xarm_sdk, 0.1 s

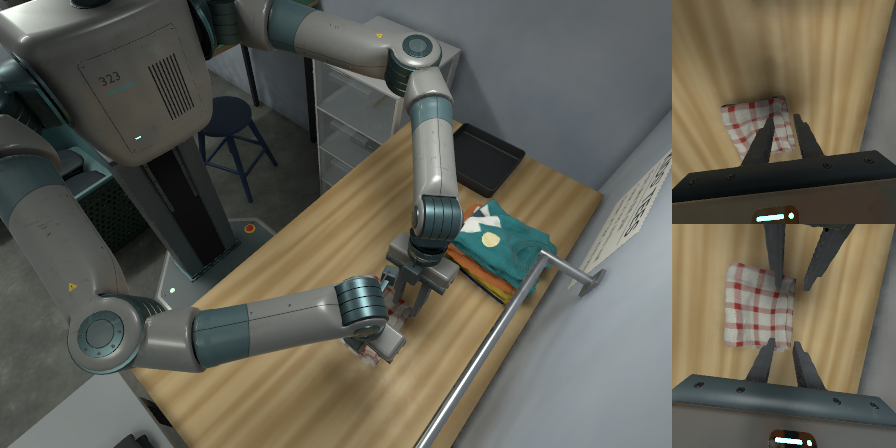R 726 1 855, 6 18 -98, 100 0 6, 34. L 725 117 856, 7 -17 -98, 100 2 7, 37. Base. Camera 823 -219 1608, -39 42 -82, 74 67 0
right.set_servo_cartesian([725.9, 1.1, 855.5, 176.5, -10.1, 90.5])
right.set_gripper_position(225)
left.set_servo_cartesian([725.4, 117.1, 855.9, 175.9, 10.0, 90.5])
left.set_gripper_position(243)
base.move(0.0, 0.0, 0.0)

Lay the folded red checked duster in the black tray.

right.set_servo_cartesian([689.1, -0.1, 863.6, 176.2, -9.7, 90.6])
right.set_gripper_position(251)
left.set_servo_cartesian([689.4, 116.6, 864.9, 175.6, 10.1, 90.4])
base.move(0.1, 0.1, 0.0)
